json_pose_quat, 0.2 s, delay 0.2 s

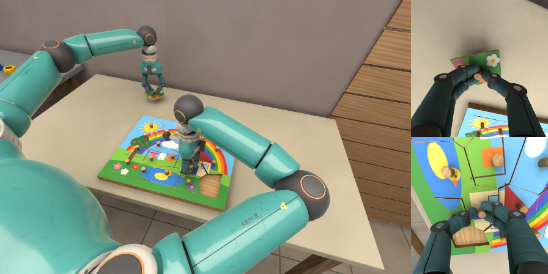R 434 -89 798, 2 0 -100, 96 29 2, 7, tips 0 -12 145, 12 10 146, -12 14 147. L 664 293 818, 0 0 -100, 57 -82 0, 3, tips 0 12 146, 12 -9 146, -12 -9 147. Base. Camera 124 -325 1325, 61 37 -70, 57 -82 6
{"right": {"position": [0.434, -0.089, 0.798], "rotation": [0.011, 0.596, 0.803, 0.006], "gripper": 0.007, "thumb": [0.000, -0.012, 0.145], "index": [0.012, 0.010, 0.146], "middle": [-0.012, 0.014, 0.147]}, "left": {"position": [0.664, 0.293, 0.818], "rotation": [0.001, 0.955, 0.297, -0.003], "gripper": 0.003, "thumb": [0.000, 0.012, 0.146], "index": [0.012, -0.009, 0.146], "middle": [-0.012, -0.009, 0.147]}, "base": [0.000, 0.000, 0.000]}

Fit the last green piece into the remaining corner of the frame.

{"right": {"position": [0.434, -0.095, 0.818], "gripper": 0.031, "thumb": [0.000, -0.025, 0.145], "index": [0.012, 0.023, 0.146], "middle": [-0.012, 0.024, 0.147]}, "left": {"position": [0.627, 0.221, 0.836], "rotation": [0.000, 0.990, 0.141, -0.002], "gripper": 0.002, "thumb": [0.000, 0.011, 0.145], "index": [0.012, -0.008, 0.146], "middle": [-0.012, -0.008, 0.147]}}
